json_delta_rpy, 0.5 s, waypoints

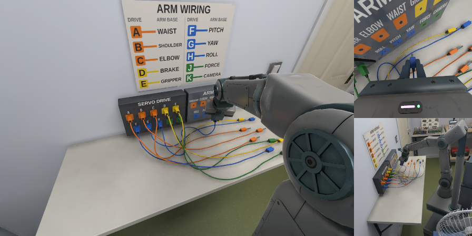R 552 38 87, 50 -2 -87, -7 -100 -1, 15. Base. Head 6 36. Camera 10 159 464, 81 9 -58, 11 -99 0

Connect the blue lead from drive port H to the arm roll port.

{"arm": {"position": {"x": -1.6, "y": 58.2, "z": -19.2}, "rotation": {"roll": -0.7, "pitch": 0.2, "yaw": 29.1}, "grip": 0.00}}
